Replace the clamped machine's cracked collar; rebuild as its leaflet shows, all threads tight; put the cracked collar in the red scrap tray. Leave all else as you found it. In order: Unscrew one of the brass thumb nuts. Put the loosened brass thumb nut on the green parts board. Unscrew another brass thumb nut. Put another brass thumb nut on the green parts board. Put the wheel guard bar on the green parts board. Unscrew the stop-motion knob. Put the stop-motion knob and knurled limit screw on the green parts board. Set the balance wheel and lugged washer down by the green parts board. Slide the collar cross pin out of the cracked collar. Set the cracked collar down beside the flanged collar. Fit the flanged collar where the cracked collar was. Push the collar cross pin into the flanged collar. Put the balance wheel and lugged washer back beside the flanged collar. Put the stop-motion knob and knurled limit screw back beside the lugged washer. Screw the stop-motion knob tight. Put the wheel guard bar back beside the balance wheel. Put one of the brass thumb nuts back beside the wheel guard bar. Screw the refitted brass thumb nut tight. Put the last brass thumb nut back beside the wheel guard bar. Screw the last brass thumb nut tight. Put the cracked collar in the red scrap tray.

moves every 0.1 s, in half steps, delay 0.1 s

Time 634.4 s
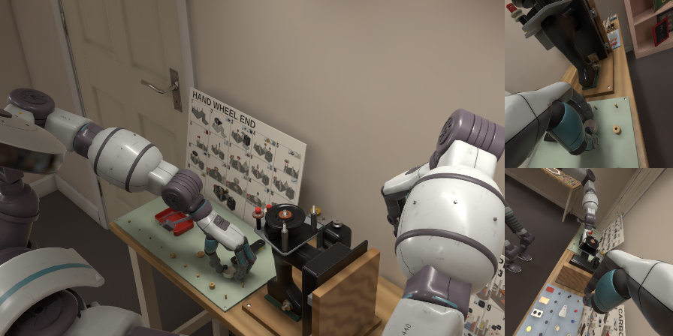C534 R563691474510599486444517581000t521549652i525566655m509555585e530671371 L471788563501600500405501530034t522469653i533414654m509414654e347694610

Lt500501500i500504500m500504500
Li500504500m500504500
Li500501500m500499500
Lt500494499i500501499m500501499
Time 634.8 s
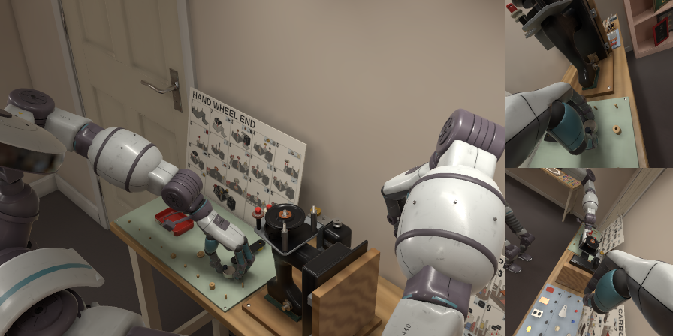C534 R563691474510599486444517581000t521549652i525566655m509555585e530671371 L471788563501600500405501530031t521470653i533418655m509419654e346694610

Lt501488498i500503499m500503499
Lt501487498i500504499m500505499
Lt501489498i499505499
Li499506499m499506498
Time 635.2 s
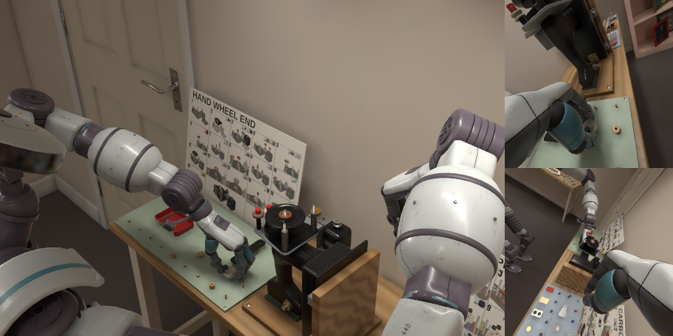C534 R563691474510599486444517581000t521549652i525566655m509555585e530671371 L471788563501600500405501530027t522466653i534418654m509418654e346694610

Lt500489498
Li499506499
hold
L500492500
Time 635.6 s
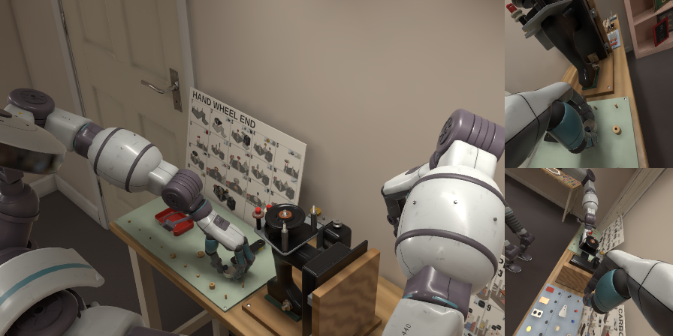C534 R563691474510599486444517581000t521549652i525566655m509555585e530671371 L471788563501600500405501530027t521466653i533419654m509419654e346694610

L500476500
L500450500499496498500t501488497i499506498m500506498
L501428502500486500500
L500408504500478500500t501487496i500507498m500507498e483464501
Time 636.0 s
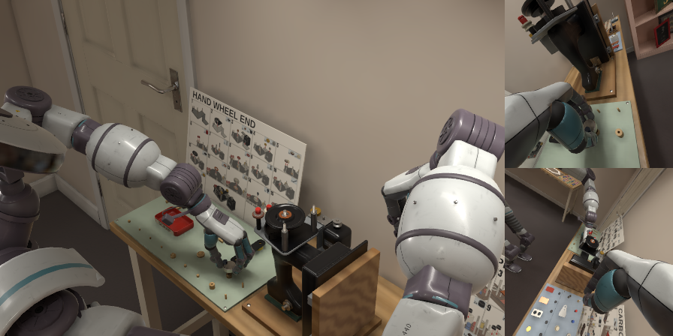C534 R563691474510599486444517581000t521549652i525566655m509555585e530671371 L471783563502600500404502529027t521466653i533419654m509419654e345692610

L500396504500472500500e483456501
L502388504500470500500
L502388504499466503500
L503388505499464503500e498458501
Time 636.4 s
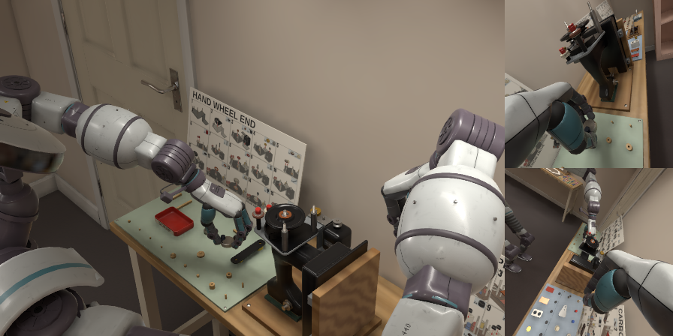C534 R563691474510599486444517581000t521549652i525566655m509555585e530671371 L471760564502600500400502508026t521466653i534419654m509419654e341685611

Re499496498 L503386505500464500500e502452499
L503386505502466499500e502450499
L503384505501466502500e508444498
Rt501503500 L502388504501464502500e521448497
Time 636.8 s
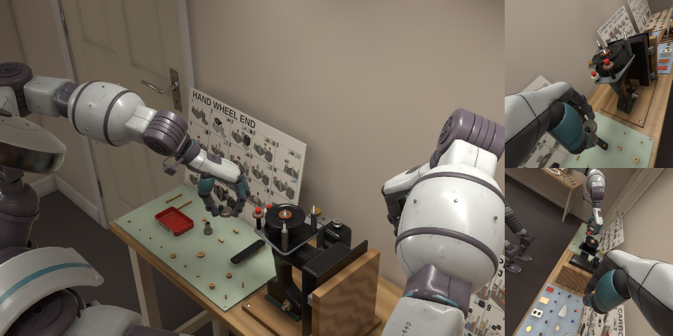C534 R563691474510599486444517581000t521549652i525566655m509555585e530671371 L472736566503600500402502483026t521466653i534419654m509419654e340676611

L505388502501464502500e525444497
L508398498501464502500e537446494
L517402494501462502500e551440492
L524422485501462502500e566442489
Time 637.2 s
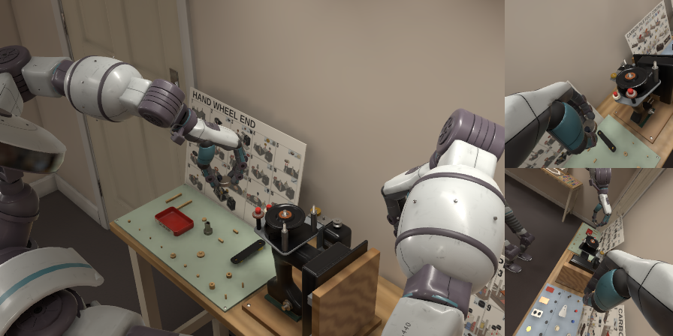C534 R563691474510599486444517581000t521549653i525566655m509555585e530671371 L473714566502600500409502458026t521466653i534419654m509419654e344665610

L531440477501462502500
L537458470501462502500
L545474464502460504500
L550488457502460504500
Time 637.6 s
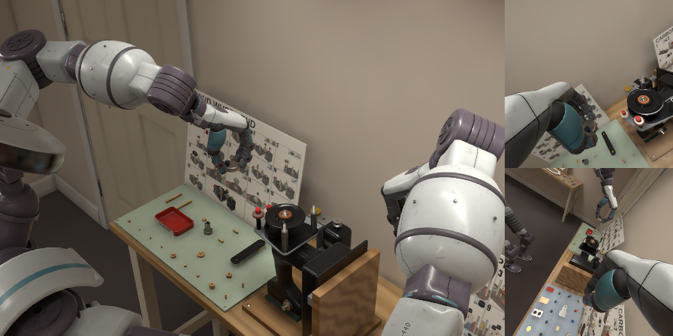C534 R563691474510599486444517581000t521549653i525566655m509555585e530671371 L479702561502600500425501434026t521466653i534419654m509419654e358655608

Rt500502499 L555498452503462501500e616464466
L556502450503462501500e617466458
L556504450501462502500e618476454
L557504447501462502500e613476449
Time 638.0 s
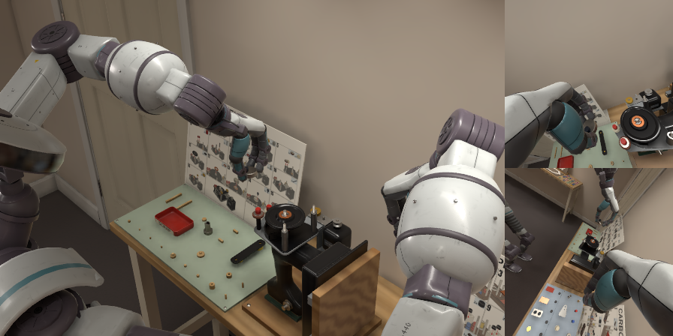C534 R563691474510599486444517581000t521549653i525566655m509555585e530671371 L490702552501600501446501416026t521466653i534419654m509419654e381648601

L556506450501462502500e604460440
L552502451503464501500e593440430
L548502456503466501500e581436427
L541504461502470499500e565442432
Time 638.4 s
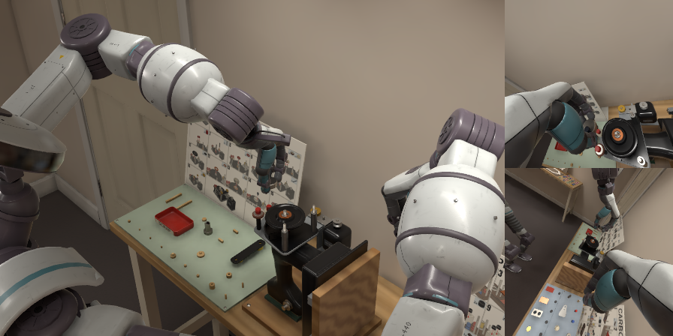C534 R563691474510599486444517581000t521549653i525566655m509555585e530671371 L501703542500600501470501405026t521466653i534419654m509419654e402640590

L534508469500474500500e551448439
L524518480500482500500e538466454
L515532489500490500500t502487497i498507498m500507497
L506536495
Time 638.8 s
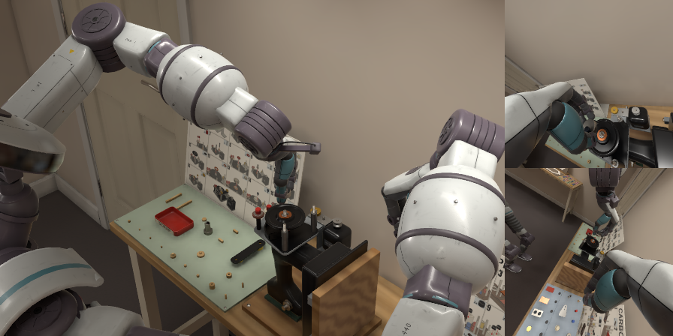C534 R563691474510599486444517581000t521549653i525566655m509555585e530671371 L508705536500600501486501401026t521466653i534419654m509419654e414630577

L501532497
L500518500
hold
hold
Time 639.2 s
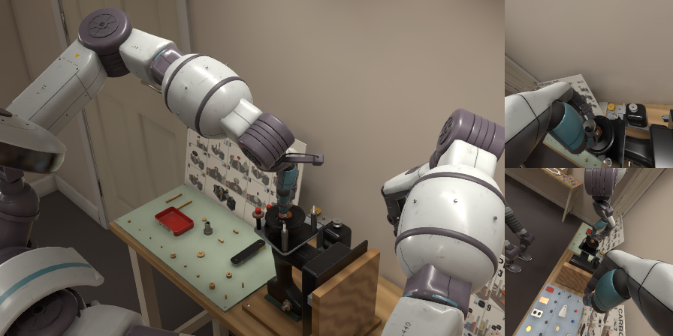C534 R563691474510599486444517581000t521549653i525566655m509555585e530671371 L508711536500600501487501401026t522466653i533419654m509419654e416633577

hold
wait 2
L500502500t500486497i499506499m500506498
L500508500
L500510500
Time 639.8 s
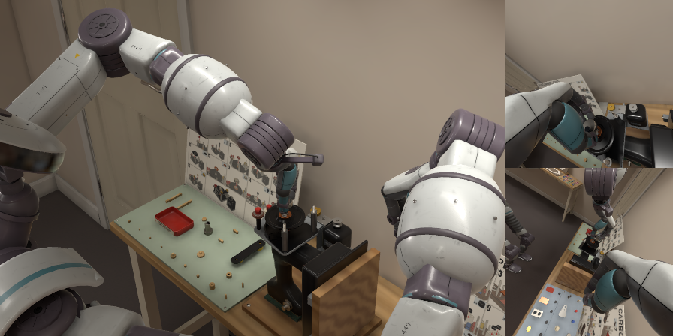C534 R563691474510599486444517581000t521549653i525566655m509555585e530671371 L508711536500600501487501401026t522466653i533419654m509419654e416633577

L500512500
L500512500
L499512498
L500510500
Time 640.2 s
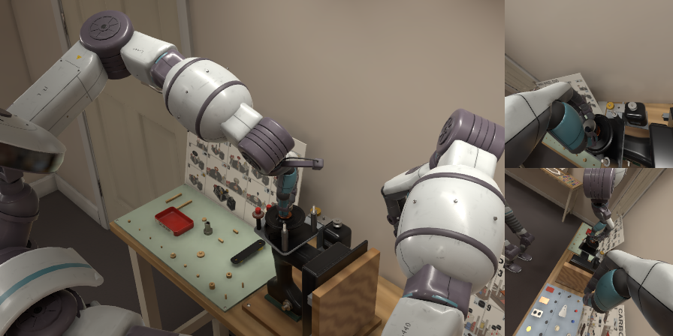C534 R563691474510599486444517581000t521549653i525566655m509555585e530671371 L508713536500600501487501401026t522466653i533419655m509419654e417635577

L500510500
L500512500
L500512500
L500498500
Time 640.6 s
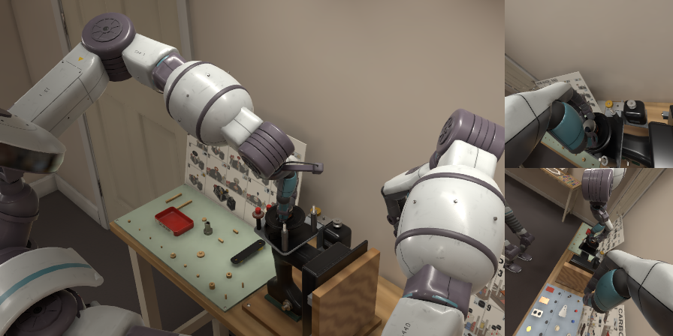C534 R563691474510599486444517581000t521549653i525566655m509555585e530671371 L508716536500600501487501401026t522466653i533419655m509419654e417636577

hold
hold
hold
hold
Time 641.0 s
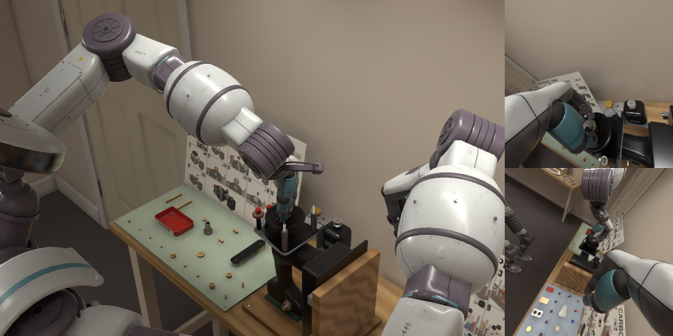C534 R563691474510599486444517581000t521549653i525566655m509555585e530671371 L508715535500600501487501401026t522466653i533419655m509419654e417636577

L500500504
hold
L500500504
hold
hold
hold
hold
L500500500
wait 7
L500500500t501490498i500503499m500504499
Lt500497500i500501500m500501500
Lt500501500i500499500m500499500
hold
Lt500501500i500499500m500499500
Li500499500m500499500
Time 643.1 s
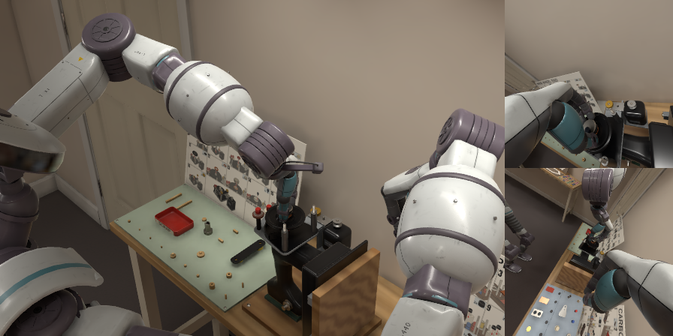C534 R563691474510599486444517581000t521549653i525566655m509555585e530671371 L508715536500600501487501401030t521469654i534418655m509418654e417636578

Lt500503500i500496500m500496500
Lt500505500i500494500m500493500
Lt500504500m500495500
Lt500501500
hold
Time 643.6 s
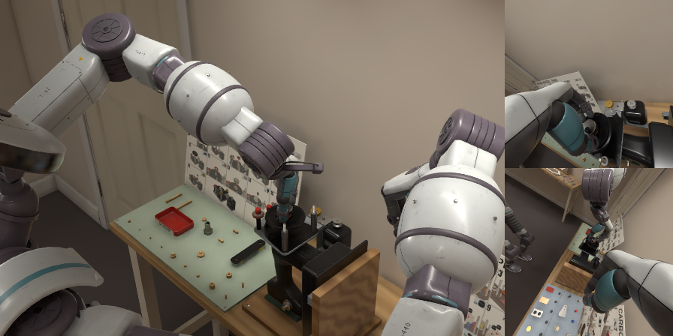C534 R563691474510599486444517581000t521549653i525566655m509555585e530671371 L508715536500600501487501401040t521472654i534412655m509412654e417636578

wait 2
L500502500
L495504503
L471502505
L452498505
L459496488
L486498475
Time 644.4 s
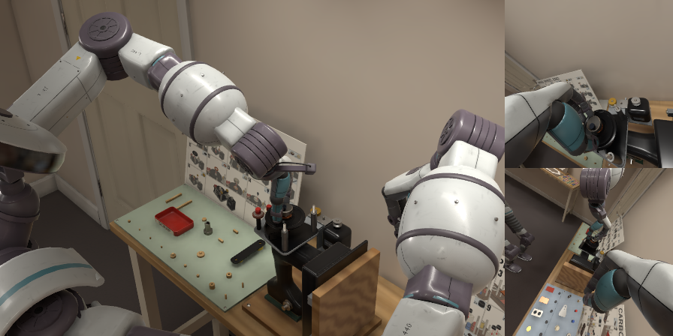C534 R563691474509599486444517581000t521549653i525566655m509555585e530671371 L503716536501600501487501401040t521472654i534412655m509412654e414636580

L527500478
L557502489e536502472
L571502487i500505499e545502464
L567502488i500507499
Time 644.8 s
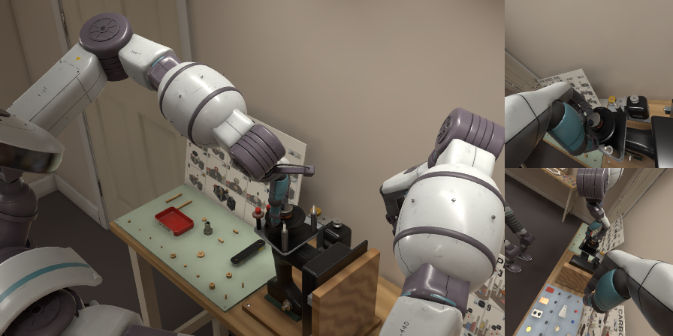C534 R563691474510599486444517581000t521549653i525566655m509555585e530671371 L506715533500600501487501401043t521472654i534406655m509412654e417636577

L546500523
L518502553i501500500m500506499
L476500544
L445500515i500499500m500501500e462490527
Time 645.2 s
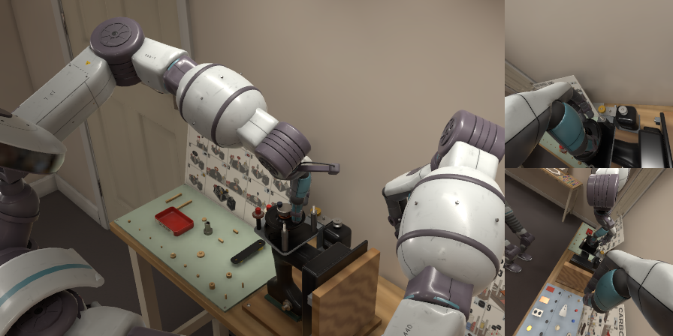C534 R564691473509599486444517581000t521549653i525566655m509555585e530671371 L515716537499600501487501401040t521472654i534413654m509412654e421638575

L432498510m500499500e453486531
L434500515t493496499m500499500e453490531
L454500486t493492498e479492512
L482502451t497493498e518494483
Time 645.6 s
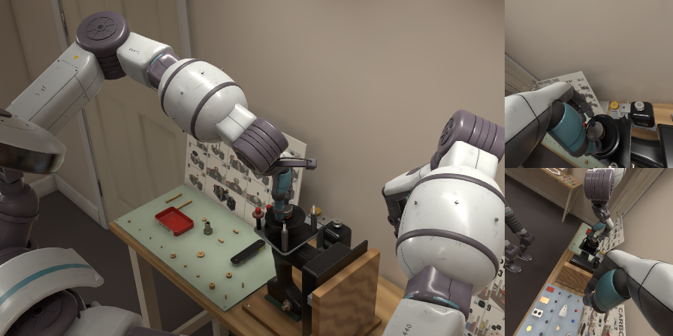C534 R563691473510599486444517581000t521549653i525566655m509555585e530671371 L504715540501600501487502401044t522477654i534412654m509412654e412636581

L524500451t500499500e540498468
L556500474e544502466
L572500484
L566502489t501501500i500506499
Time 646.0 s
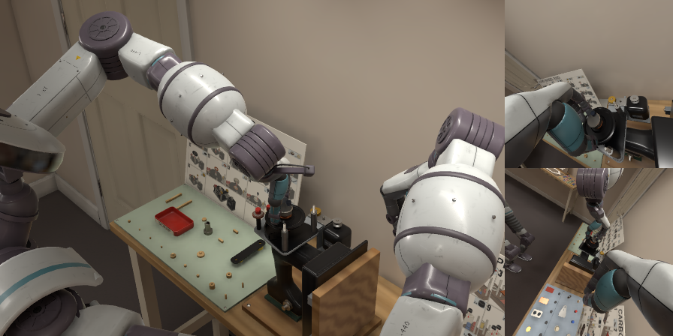C534 R563691474510599486444517581000t521549653i525566655m509555585e530671371 L506715533501600501487501401042t520471653i534407655m509412654e417635577

L545502525
L516502554i500501500m500507499
L476500542i500499501m500502500
L444500513e460488528
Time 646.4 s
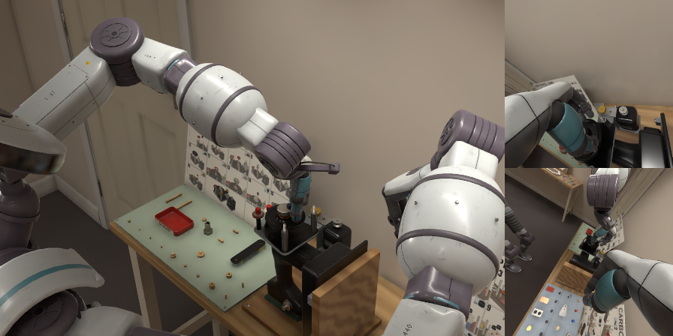C534 R564691474509599486444517581000t521549653i525566655m509555585e530671371 L515716537500600501487501401040t521472653i534413654m509412654e421638575

L432498510m500499500e453486531
L435500517t494496500e453490531
L456500485t494492499e481492511
L483502450e518492483
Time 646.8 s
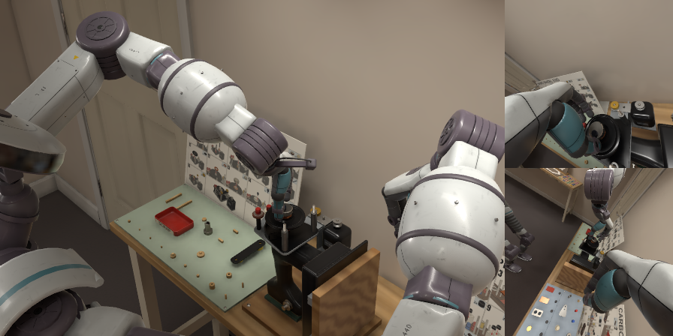C534 R563691473510599486444517581000t521549653i525566655m509555585e530671371 L504715540501600501487502401044t522476654i534411655m509412654e412636581

L525500451t500499500
L557500476
L570500485t502501500i500503499
L564502490i500506499
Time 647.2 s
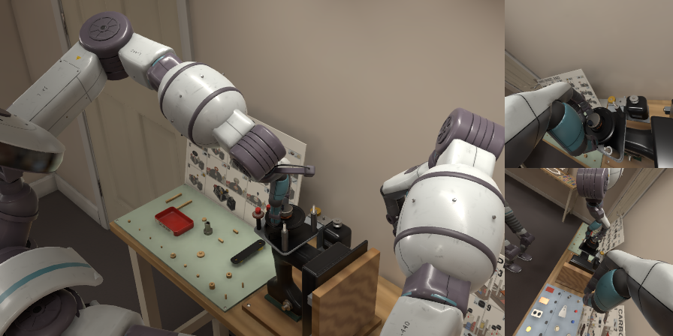C534 R563691474510599486444517581000t521549653i525566655m509555585e530671371 L506715533501600501487501401042t520472653i534407656m509412654e417636577

L544502524m501505499e512506492
L518502553m500507499e482502517
L478498543m500502500
L445498515i500499500
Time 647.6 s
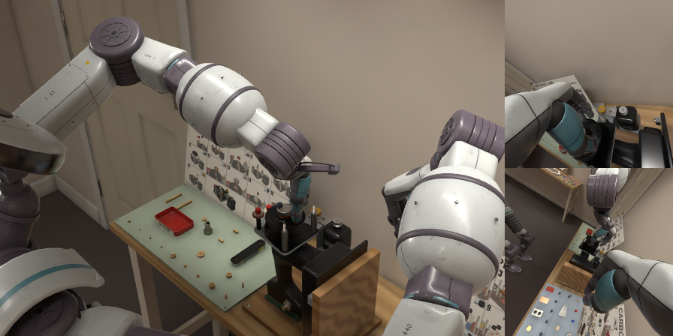C534 R564691474509599486444517581000t521549653i525566655m509555585e530671371 L515716537500600501487501401040t522472653i534412655m509412654e421637575

L430500511m500499500
L434502515t493497500
L454502486t493492499e482490508
L483500450e519488480
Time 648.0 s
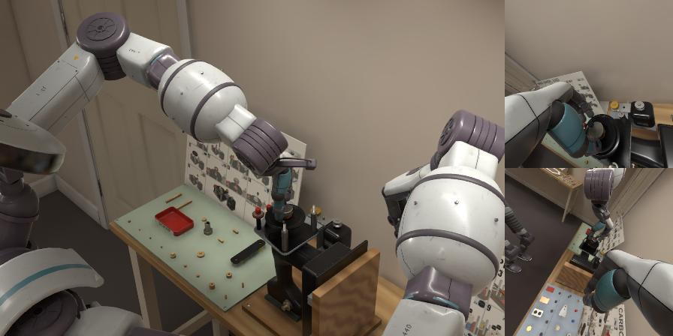C534 R563691474510599486444517581000t521549653i525566655m509555585e530671371 L504716540501600501487502401045t523477654i534412655m509412655e412637582

L524500451t500499500e541494465
L556500474t502500500
L570502485t502501500i500503500
L565502492i500507499
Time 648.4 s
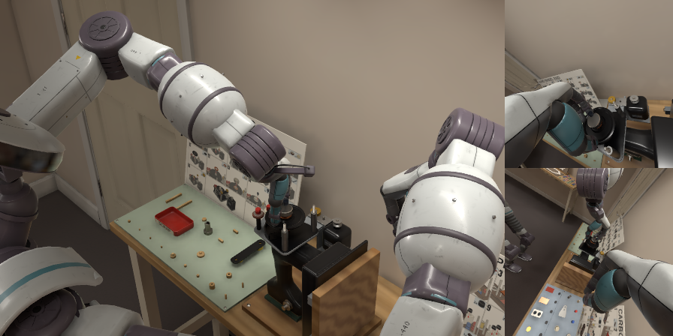C534 R563691474510599486444517581000t521549653i525566655m509555585e530671371 L506716533501600501487502401042t520472653i534406655m509412655e417636577

L545502525i500503500
L518500553m500507499e483504517
L477498541i500499500m500502499e464494528
L445498515e460488528
